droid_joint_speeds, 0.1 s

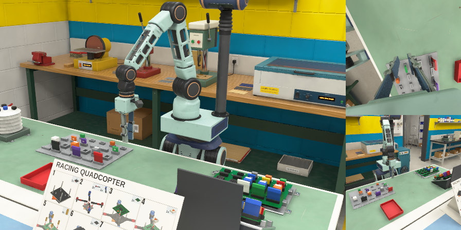R joints 26 9 7 129 -1 42 -109, 358 -113 115, 0 1 -100, 100 1 0, 28. Torso joints 372. Base. Camera 1628 828 744, -83 -47 -32, -50 87 2

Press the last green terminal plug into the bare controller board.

[0.42, 0.13, -0.22, -0.18, 0.04, 0.02, -0.67, 0.80, 0.000, 0.000, 0.000, 0.00]
